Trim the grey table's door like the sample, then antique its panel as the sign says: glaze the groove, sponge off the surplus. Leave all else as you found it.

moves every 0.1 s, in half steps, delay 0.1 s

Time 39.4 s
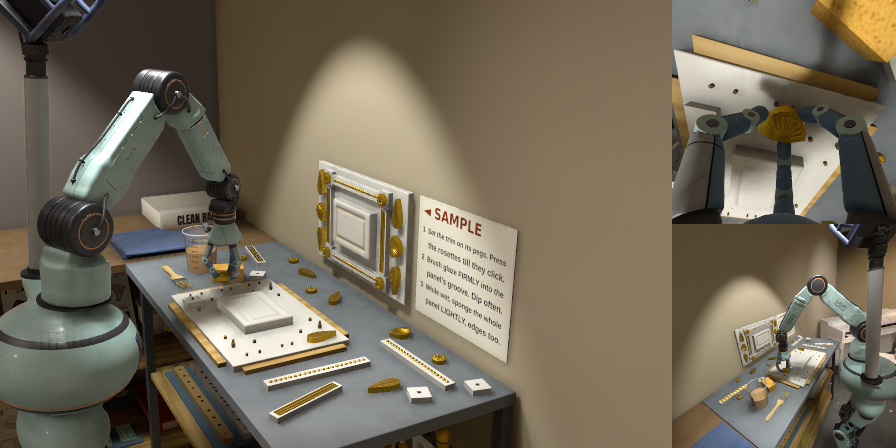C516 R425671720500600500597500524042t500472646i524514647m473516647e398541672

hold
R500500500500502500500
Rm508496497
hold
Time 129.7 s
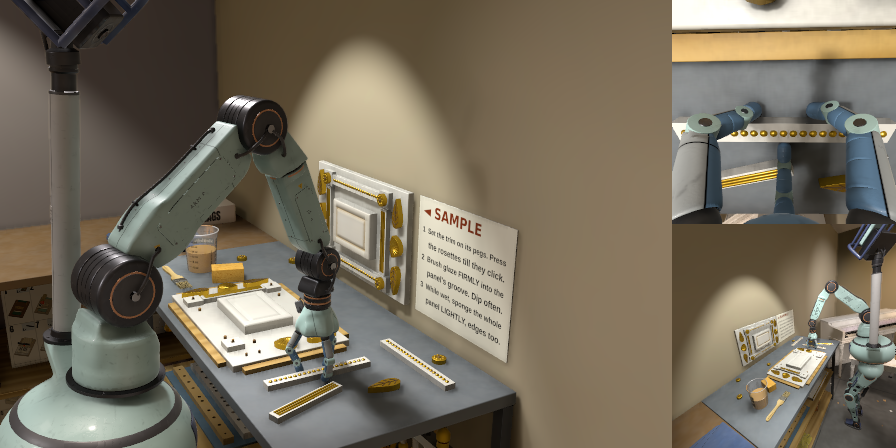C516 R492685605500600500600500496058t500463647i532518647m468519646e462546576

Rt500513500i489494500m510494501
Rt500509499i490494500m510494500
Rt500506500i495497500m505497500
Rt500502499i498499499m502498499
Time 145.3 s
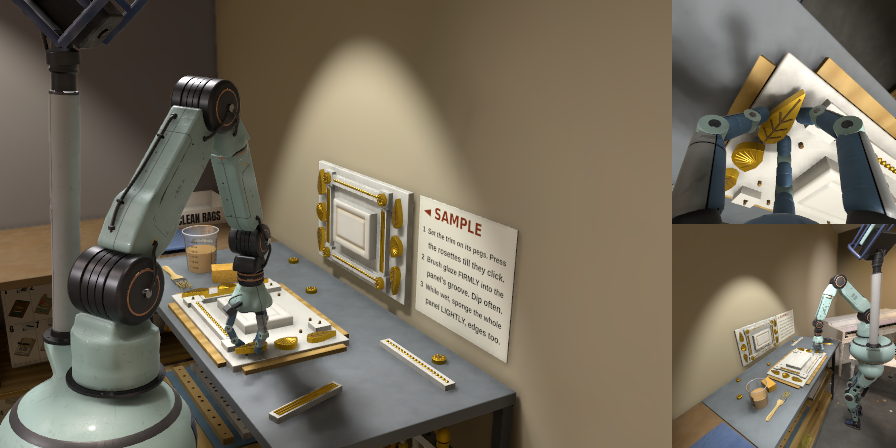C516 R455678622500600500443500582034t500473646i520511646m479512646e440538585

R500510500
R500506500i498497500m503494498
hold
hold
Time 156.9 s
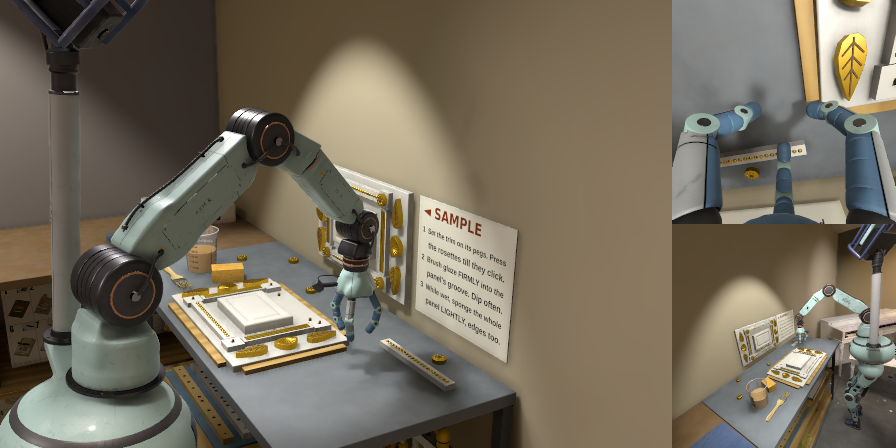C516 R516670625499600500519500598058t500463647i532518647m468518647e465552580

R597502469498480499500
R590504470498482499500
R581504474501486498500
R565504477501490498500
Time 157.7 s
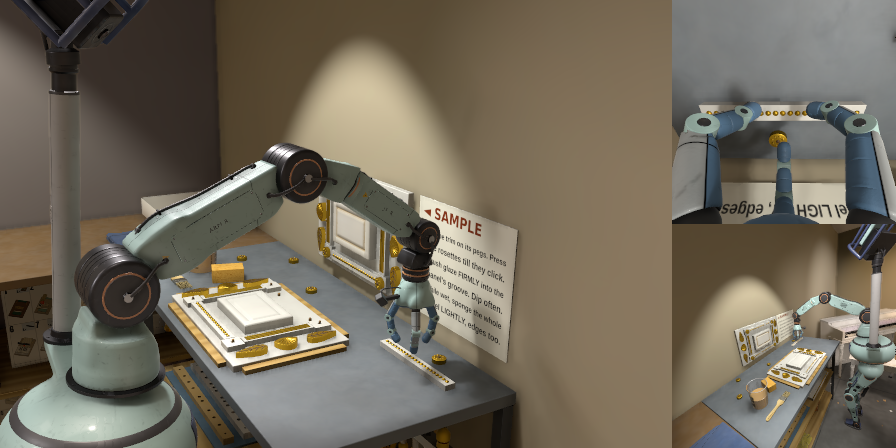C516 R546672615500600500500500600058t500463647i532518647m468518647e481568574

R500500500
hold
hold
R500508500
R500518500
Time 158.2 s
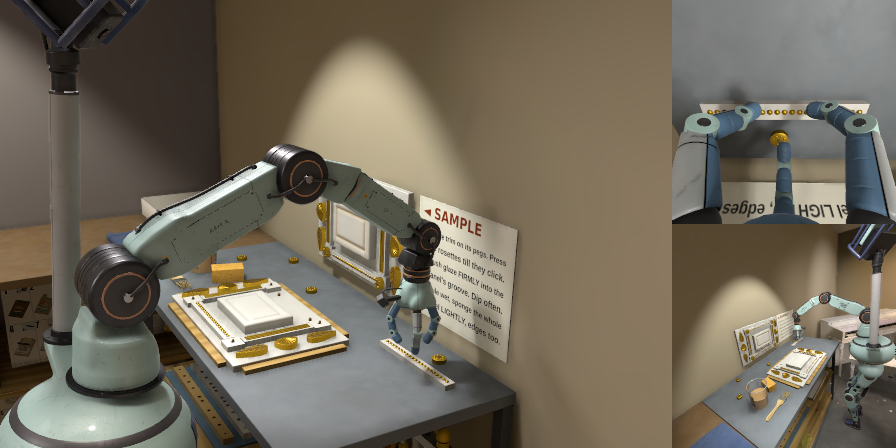C516 R547672615500600500500500600058t500463647i532518647m468518647e482568574

R499530502
R501536503
R501538503
R500536500
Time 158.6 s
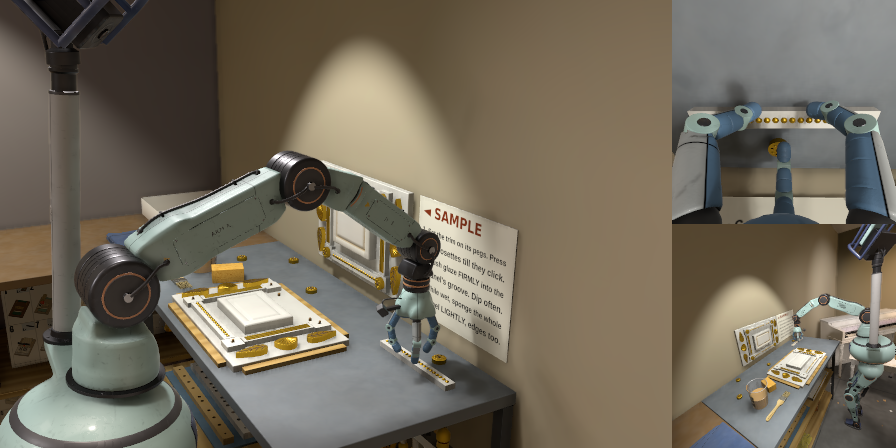C516 R547679615500600500500500600058t500463647i532518647m468518647e483572575

R500526500
R500520500
hold
R500502500
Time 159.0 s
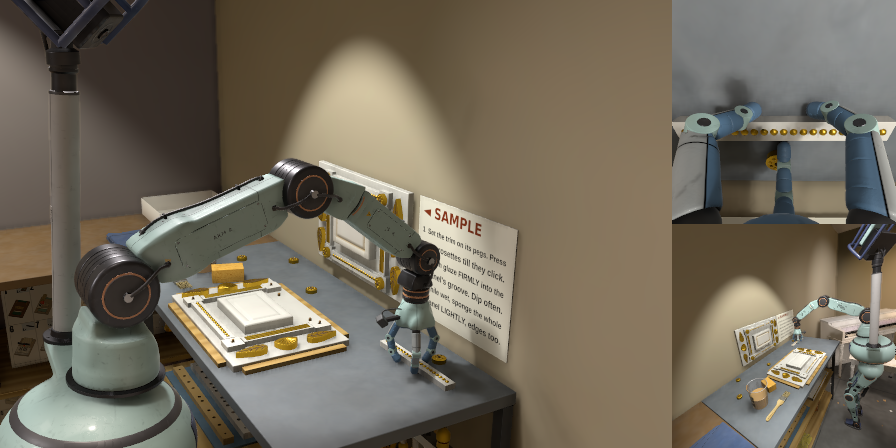C516 R547684615500600500500500600058t500463647i532518647m468518647e484576576

Rt500506500i494497500m506497500
Rt500512500i489494500m511494500
Rt500512500m510494500
Rt500504499i494497498m505497498
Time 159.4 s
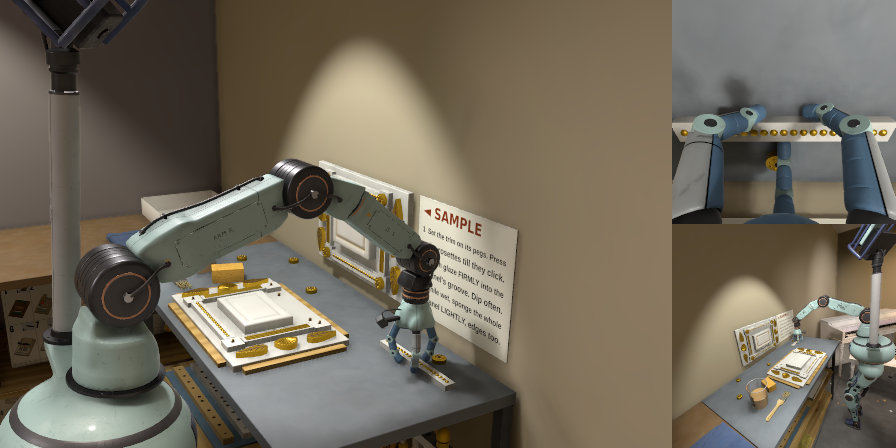C516 R547684615500600500500500600042t500471647i525515647m475515647e484576576

Rt500503498i493496497m507496497
Rt500503498i494497497
Rt500506499i493497498m509495498
hold
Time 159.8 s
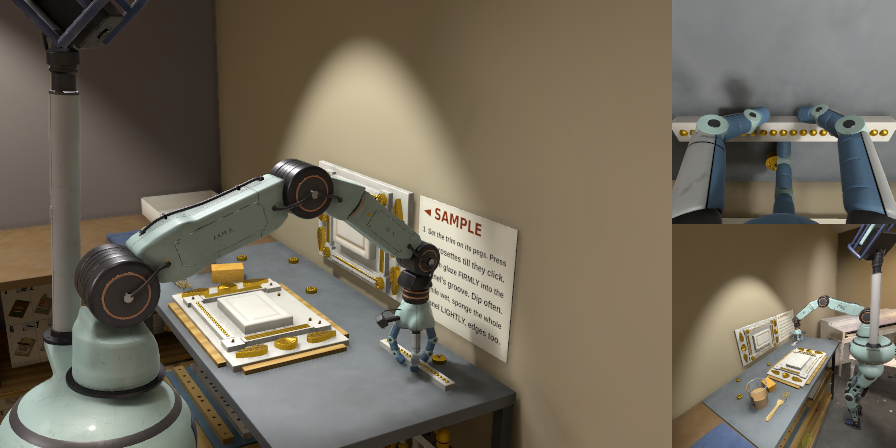C516 R547684615500600500500500600037t500474646i522512646m476513646e484576576

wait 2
Rm508495497
R500498500
R500488500
R499474502
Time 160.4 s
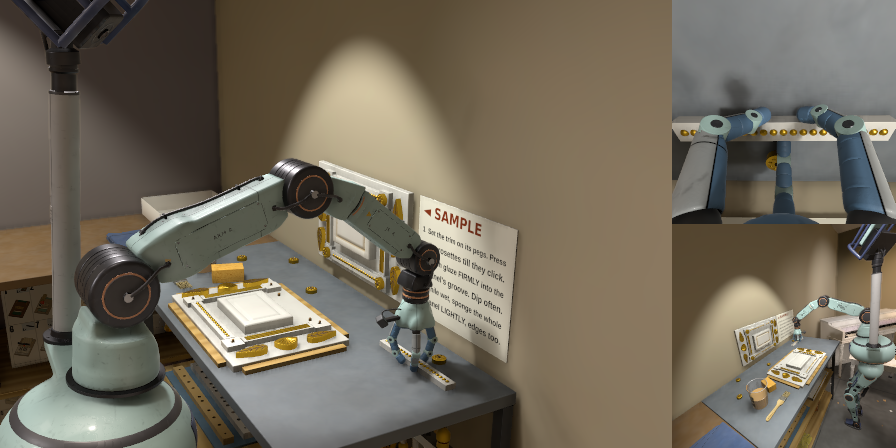C516 R547684615500600500500500600036t500475646i522512646m476513647e484576576

R492460507
R481454517
R465458535
R449466552
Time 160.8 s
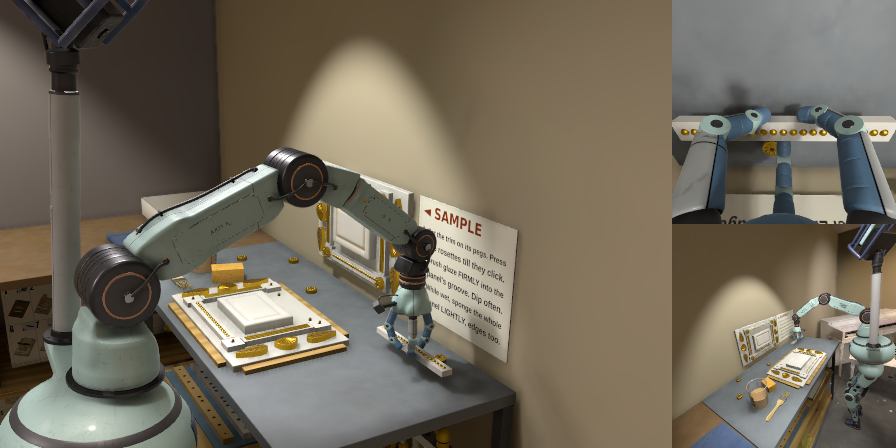C516 R544675618500600500500500600036t500475646i522512646m476513647e482570576

R435480564
R425490573
R421496577i493499498
R423498577500502500500
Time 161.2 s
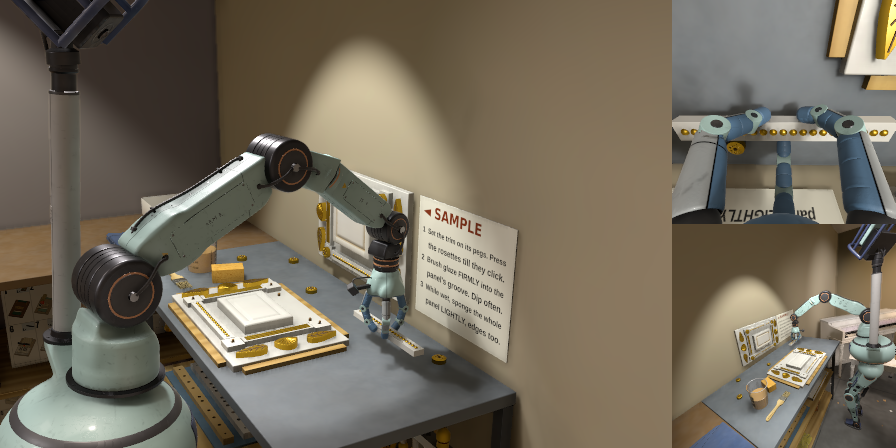C516 R529671633500600500500500600036t500475646i522512646m476513647e474565582

R423500577
R423500577i494496498
R423500577
R422500578
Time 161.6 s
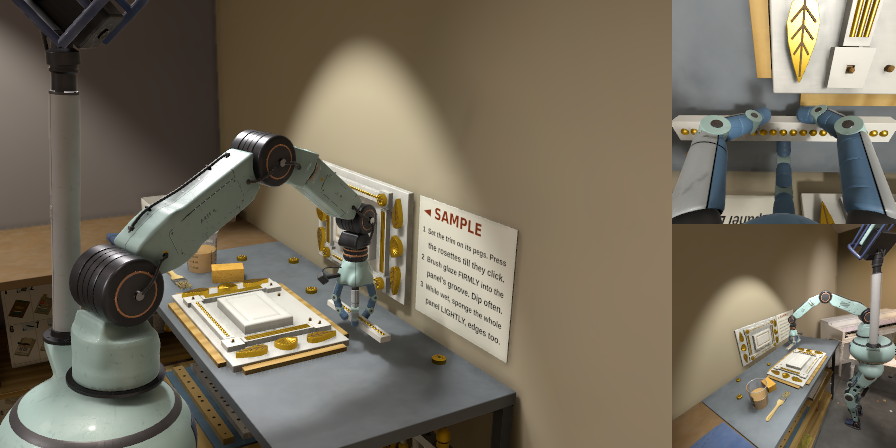C516 R512671650500600500501500600036t500475646i522512646m476513647e465564591

R423500577499502502500
R422500576
R423500577i493499498
R422500576
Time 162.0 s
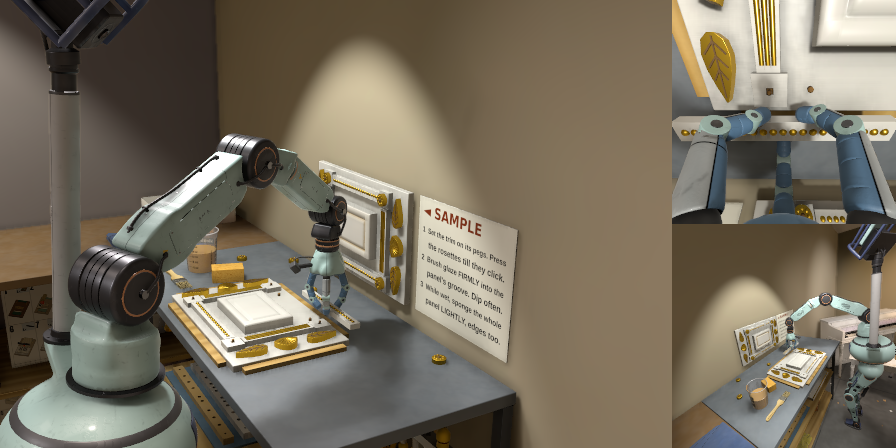C516 R495671667500600499502501600035t500475646i522511646m476513647e456568600

R425500573
R429500570
R441500561
R452500549
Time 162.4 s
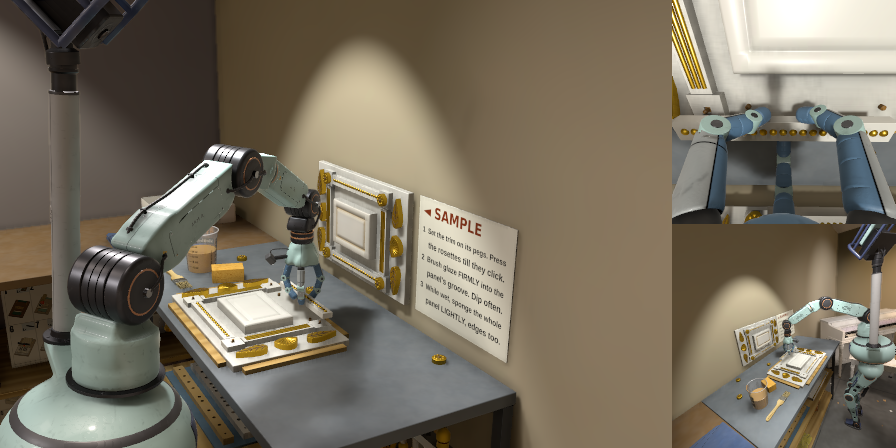C516 R479671682500600499502501600035t500475646i521512646m476513647e448574608

R466502532
R479500521501502498500
R490500510
hold
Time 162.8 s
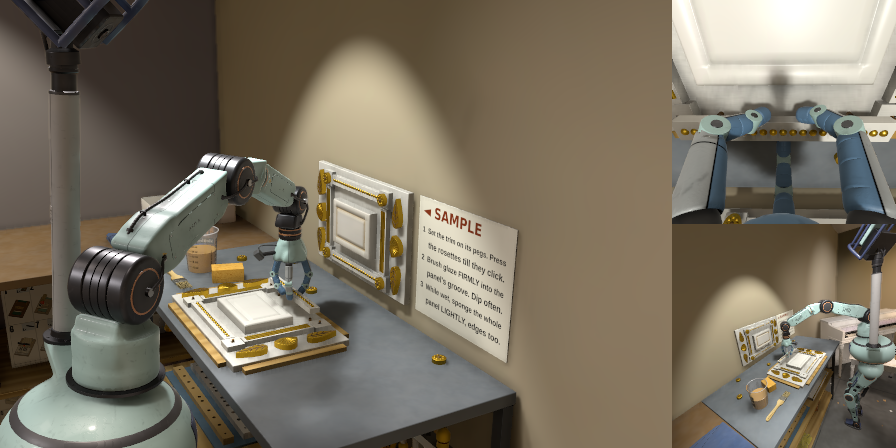C516 R472671689501600499503501600035t500475646i521512646m476513647e443580612

hold
hold
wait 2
R502508501
R502518501501498498500
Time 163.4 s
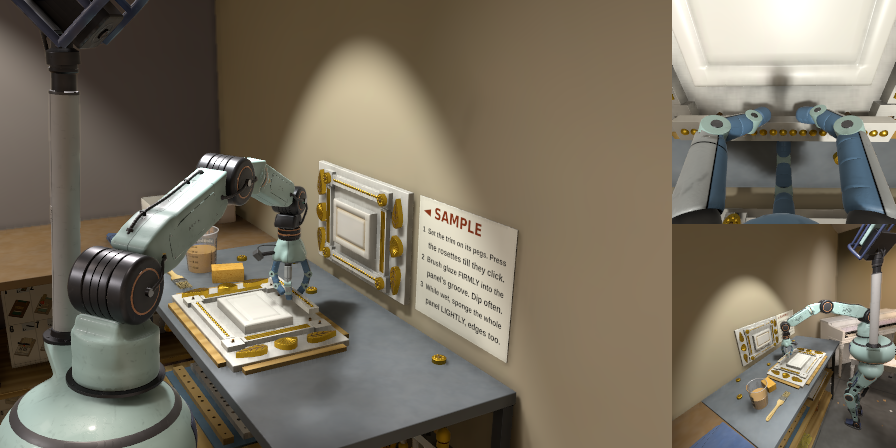C516 R472672689500600500503500600035t500475646i521512646m476513647e443580613

R503522499
R502520501499500497500
R502516501499500497500
R500514500
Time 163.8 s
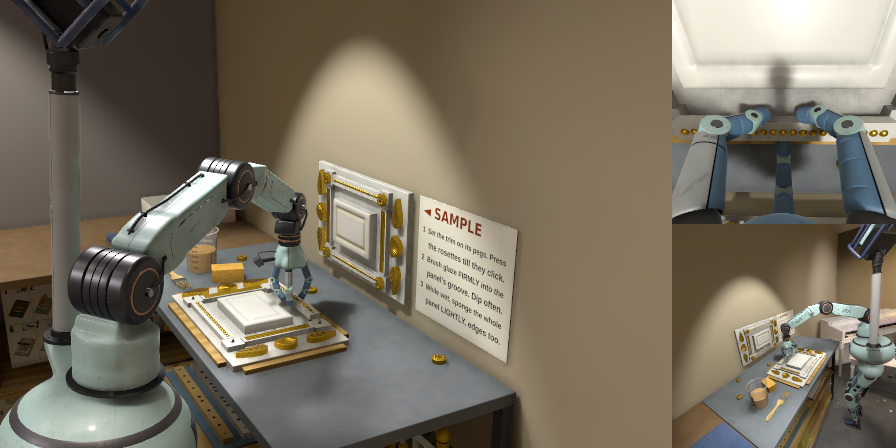C516 R473676689502600499502500600035t500475646i521512646m476513647e443582613

R501512498
R500512500
R500512500
R500510500
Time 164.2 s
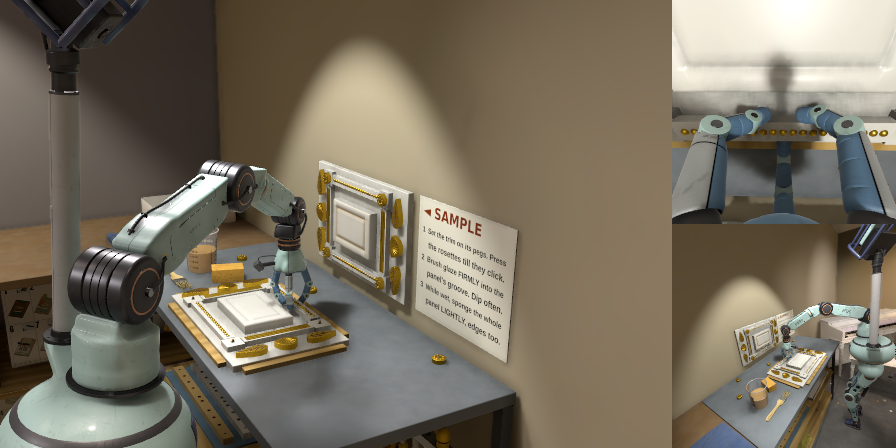C516 R473679689502600500502500600035t500475646i521512646m476513647e443584614

R500506500
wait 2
Rt500502499i497500499m504497498
Rt500499500i500500501m501500500
Rt500498500i502501500m498501500
Rt500496500i504502500m497502500
Rt500494500i507504500m495503500
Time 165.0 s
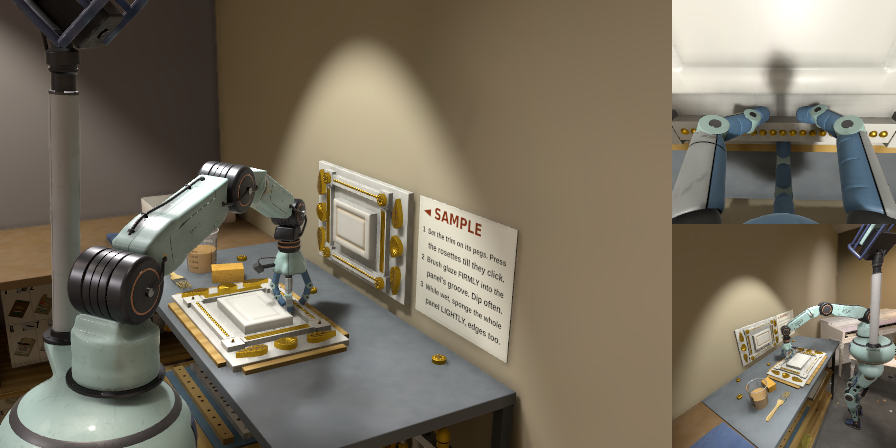C516 R473680689502600500502500600038t500473647i522512646m475514647e443584614

Ri507505500m496503500
Ri507505501m496503500
Ri505504501
R500496500i504503501m499501500
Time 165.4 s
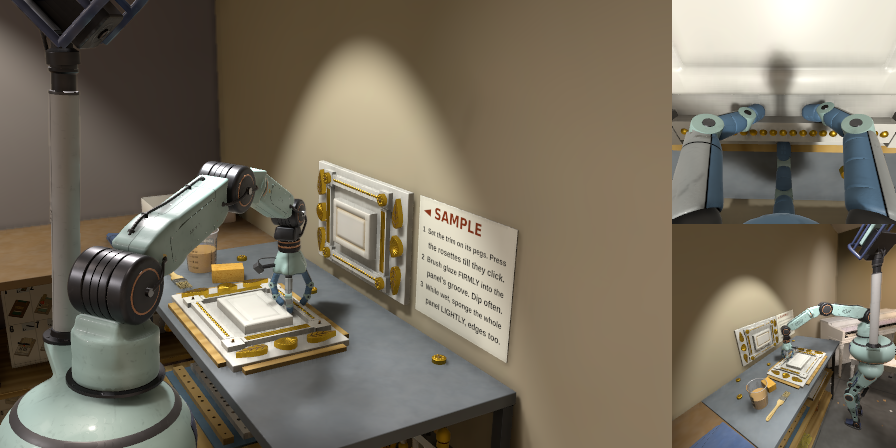C516 R473680689502600500502500600050t500467647i528516646m471517647e443584614

R500486500i503503501m501500500
R500472500i500501500m502499500
R500462500i498499500
R500462500
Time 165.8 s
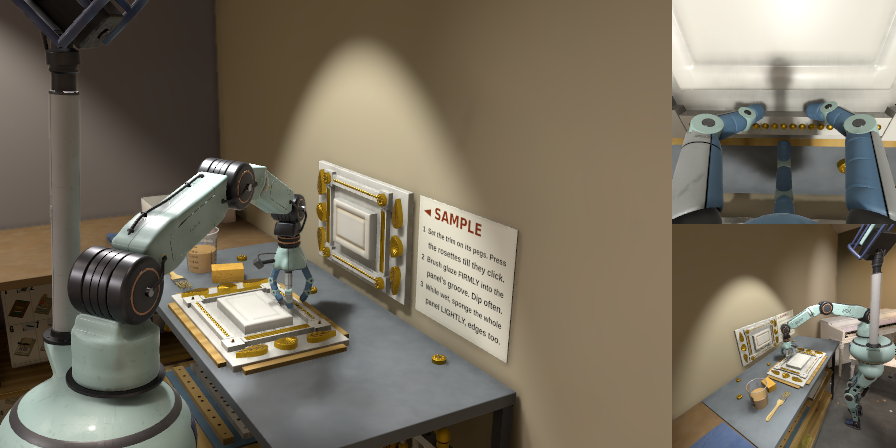C516 R473676689502600500502500600052t500467647i530518647m471517647e443582613

R500470500i498498500
R500482500
hold
hold
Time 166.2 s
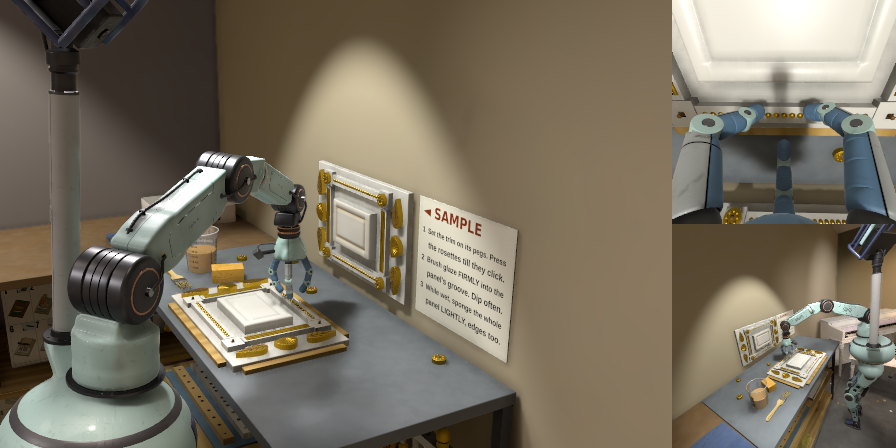C516 R473670689502600500502500600050t500467647i528516647m472516647e443579612

hold
Rt500498501i502501501m498501501
Rt500486503i512507503m488507503
Rt500469504i527516504m473516504
Rt500461501i535520500m465520500
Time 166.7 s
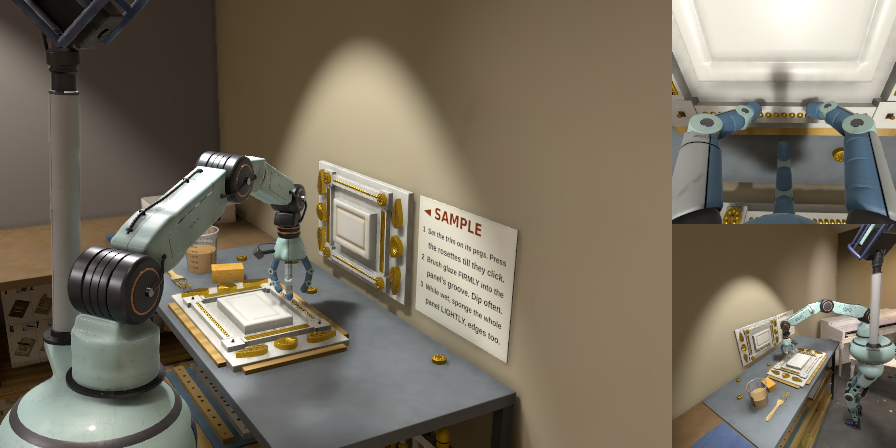C516 R473670689502600500502500600066t500458649i535520649m465520649e443579612

Rt500466496i531518496m469518496
Rt500481496
Rt500491497
hold
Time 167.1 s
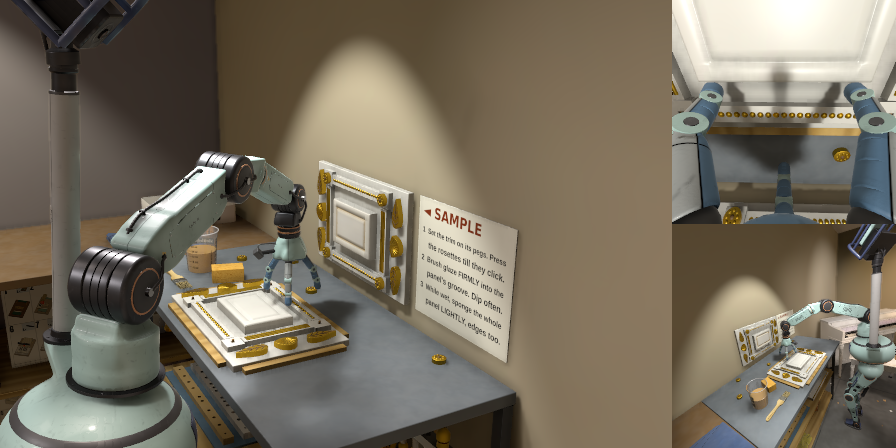C516 R473670689502600500502500600142t500420647i569540647m431540647e443579612

hold
R502488501t500502500i498499500m502499500
R504478497500498500500t500506501i496498502m503498502
R514472487500496500500t500509502i492496503m507496503
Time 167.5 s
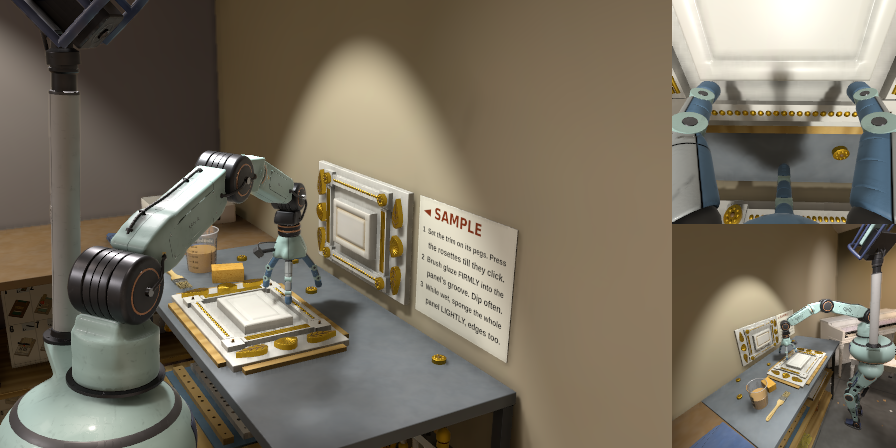C516 R473668689502600500502500600142t500419647i570540647m430540647e443579612

R527474476500494500500t500501501i498499501m502499501
R542478461500490500500t500502501i495497501m505497501
R556486449500488500500t500507499i495497498m504497498
R568492439500484500500i494496498m506497498
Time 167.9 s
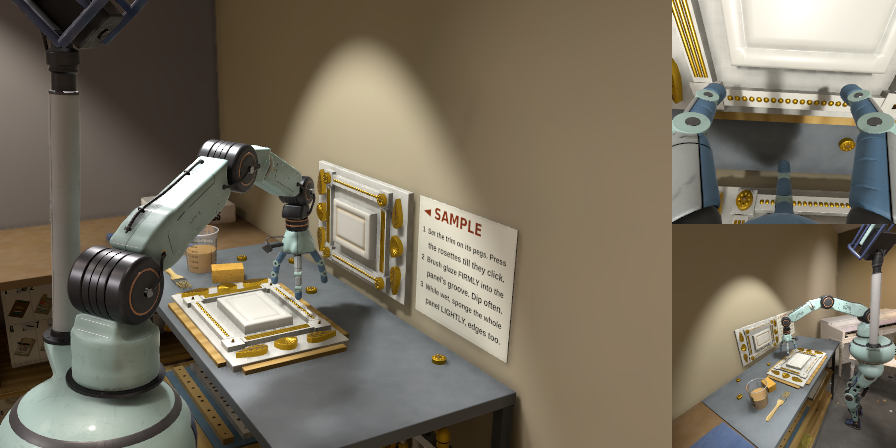C516 R480663682503600500496500600133t500424648i564537649m436537649e445572609

R574496436498480499500t500508498i494497498m505497498
R576498432498478499500t500507499i492495499m507496499
R580500430500478500500t500506500i491494500m509495500
R579498432500476500500t500506500i490494500m509495500
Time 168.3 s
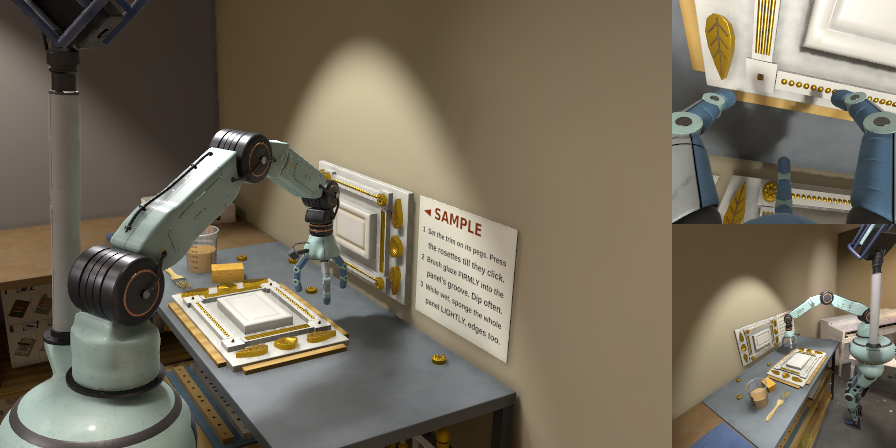C516 R496663668503600500480500598112t500436647i554531647m444532647e453565601

R576500432498476499500t500507500i490494500m510494500
R577500431498476499500t500507500i490494500m509495500
R576500432500474500500t500507500i490494498m510494500
R576500432500474500500t500507500i490494494m510494497
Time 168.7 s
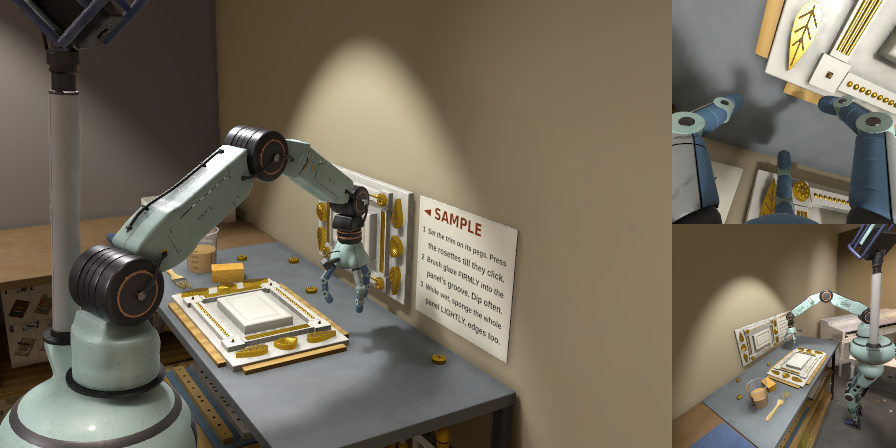C516 R514663653503600501462500593088t500444647i542524647m455526647e462562593

R576500432500476500500t500508500i490494490m510494493
R579502432499476497500t500508500i489494488m510494489
R576504432499476497500t500511494i496498494m510494489
R577510431500478500500t500512490i496498496m504498494
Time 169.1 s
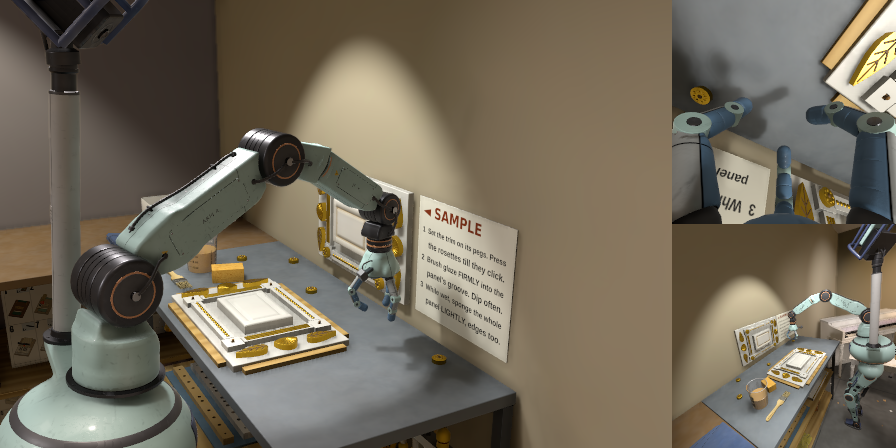C516 R531663638503600501446501584061t500454647i529516635m469518638e470563585

R576516432500480500500t500512488m503498496
R573526438500482500500t500510493i499500499m500500499
R565534444501486498500t500504501i496498497m504498497
R557538458499490497500t500498501i499499499m501499499
